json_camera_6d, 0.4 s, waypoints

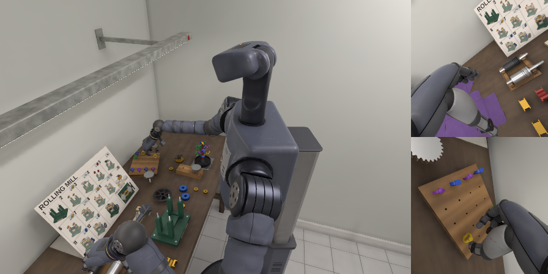R -324 98 1486, 12 55 83, -91 39 -13, 16, tips 15 25 125, 16 68 126, 6 43 74, -10 40 66, -21 39 59. L -270 367 699, -1 84 55, 96 17 -24, 96, tips 15 12 123, 21 -106 124, 4 -106 125, -13 -107 122, -28 -104 102. Base. Camera 981, 1 -84 -55
{"right": {"position": [-0.324, 0.098, 1.486], "rotation": [0.392, 0.738, -0.549, -0.912, 0.390, -0.127], "gripper": 0.016, "thumb": [0.015, 0.025, 0.125], "index": [0.016, 0.068, 0.126], "middle": [0.006, 0.043, 0.074], "ring": [-0.010, 0.040, 0.066], "little": [-0.021, 0.039, 0.059]}, "left": {"position": [-0.270, 0.367, 0.699], "rotation": [0.296, -0.523, 0.799, 0.955, 0.169, -0.243], "gripper": 0.096, "thumb": [0.015, 0.012, 0.123], "index": [0.021, -0.106, 0.124], "middle": [0.004, -0.106, 0.125], "ring": [-0.013, -0.107, 0.122], "little": [-0.028, -0.104, 0.102]}, "base": [0.000, 0.000, 0.000]}

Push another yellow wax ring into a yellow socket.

{"right": {"position": [-0.319, 0.119, 1.517], "rotation": [0.393, 0.737, -0.550, -0.912, 0.391, -0.127], "gripper": 0.016, "thumb": [0.015, 0.025, 0.125], "index": [0.015, 0.068, 0.126], "middle": [0.006, 0.043, 0.074], "ring": [-0.010, 0.040, 0.066], "little": [-0.021, 0.039, 0.059]}, "left": {"position": [-0.270, 0.367, 0.699], "rotation": [0.296, -0.523, 0.799, 0.955, 0.169, -0.243], "gripper": 0.096, "thumb": [0.015, 0.012, 0.123], "index": [0.021, -0.106, 0.124], "middle": [0.004, -0.106, 0.125], "ring": [-0.013, -0.107, 0.122], "little": [-0.028, -0.104, 0.102]}, "base": [0.000, 0.000, 0.000]}
